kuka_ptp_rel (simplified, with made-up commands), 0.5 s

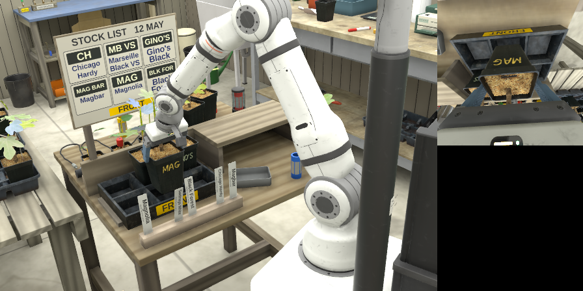R joints 0 22 113 -24 21 38, 628 -37 173, 43 -15 -89, 31 95 -1, 99. Torso joints 481. Base. Camera -315 814 822, 58 -68 -45, -78 -62 -7

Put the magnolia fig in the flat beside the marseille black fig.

PTP_REL {A1 -0.01, A2 3.73, A3 1.76, A4 -7.98, A5 -4.86, A6 8.39}
GRIP(93.8)
